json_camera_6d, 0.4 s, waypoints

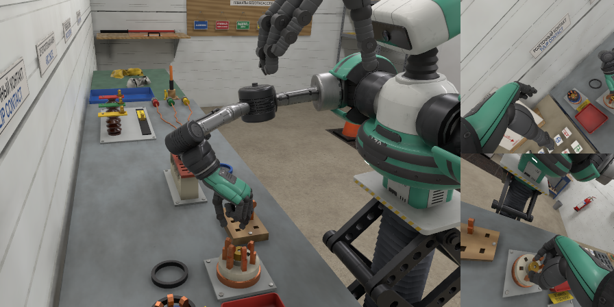R 7 153 849, -3 93 38, 99 9 -14, 14, tips 15 27 124, 15 67 126, 7 43 73, -10 39 64, -21 39 57. L 98 -103 422, -2 92 39, 99 -3 12, 96, tips 15 12 123, 21 -106 124, 4 -106 125, -13 -107 122, -28 -104 102. Base. Camera 591, 2 -92 -39
{"right": {"position": [0.007, 0.153, 0.849], "rotation": [0.160, -0.369, 0.915, 0.987, 0.089, -0.137], "gripper": 0.014, "thumb": [0.015, 0.027, 0.124], "index": [0.015, 0.067, 0.126], "middle": [0.007, 0.043, 0.073], "ring": [-0.010, 0.039, 0.064], "little": [-0.021, 0.039, 0.057]}, "left": {"position": [0.098, -0.103, 0.422], "rotation": [-0.118, -0.395, 0.911, 0.993, -0.027, 0.117], "gripper": 0.096, "thumb": [0.015, 0.012, 0.123], "index": [0.021, -0.106, 0.124], "middle": [0.004, -0.106, 0.125], "ring": [-0.013, -0.107, 0.122], "little": [-0.028, -0.104, 0.102]}, "base": [0.000, 0.000, 0.000]}

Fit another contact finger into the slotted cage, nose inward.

{"right": {"position": [0.055, 0.113, 0.995], "rotation": [-0.225, -0.374, 0.900, 0.974, -0.056, 0.220], "gripper": 0.014, "thumb": [0.015, 0.026, 0.124], "index": [0.015, 0.067, 0.126], "middle": [0.007, 0.043, 0.073], "ring": [-0.010, 0.040, 0.065], "little": [-0.021, 0.039, 0.060]}, "left": {"position": [0.098, -0.104, 0.423], "rotation": [-0.118, -0.393, 0.912, 0.993, -0.028, 0.117], "gripper": 0.096, "thumb": [0.015, 0.012, 0.123], "index": [0.021, -0.106, 0.124], "middle": [0.004, -0.106, 0.125], "ring": [-0.013, -0.107, 0.122], "little": [-0.028, -0.104, 0.102]}, "base": [0.000, 0.000, 0.000]}
